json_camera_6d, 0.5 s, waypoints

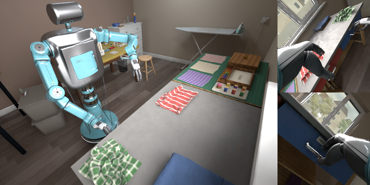R -195 304 918, 60 80 3, 50 -34 -80, 32, tips 15 24 124, 21 70 125, 4 70 125. L -19 -125 1060, 8 83 55, -42 -47 78, 81, tips 15 1 124, 21 -94 125, 4 -95 125. Base. Camera 1461, -7 -81 -58
{"right": {"position": [-0.195, 0.304, 0.918], "rotation": [0.630, -0.486, 0.605, 0.498, -0.344, -0.796], "gripper": 0.032, "thumb": [0.015, 0.024, 0.124], "index": [0.021, 0.070, 0.125], "middle": [0.004, 0.070, 0.125]}, "left": {"position": [-0.019, -0.125, 1.060], "rotation": [-0.903, 0.295, -0.313, -0.422, -0.467, 0.777], "gripper": 0.081, "thumb": [0.015, 0.001, 0.124], "index": [0.021, -0.094, 0.125], "middle": [0.004, -0.095, 0.125]}, "base": [0.000, 0.000, 0.000]}

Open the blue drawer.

{"right": {"position": [-0.183, 0.321, 0.919], "rotation": [0.631, -0.486, 0.605, 0.498, -0.344, -0.796], "gripper": 0.032, "thumb": [0.015, 0.023, 0.125], "index": [0.021, 0.071, 0.126], "middle": [0.004, 0.070, 0.125]}, "left": {"position": [-0.019, -0.126, 1.060], "rotation": [-0.903, 0.295, -0.313, -0.422, -0.468, 0.777], "gripper": 0.081, "thumb": [0.015, 0.001, 0.124], "index": [0.021, -0.095, 0.125], "middle": [0.004, -0.094, 0.125]}, "base": [0.000, 0.000, 0.000]}
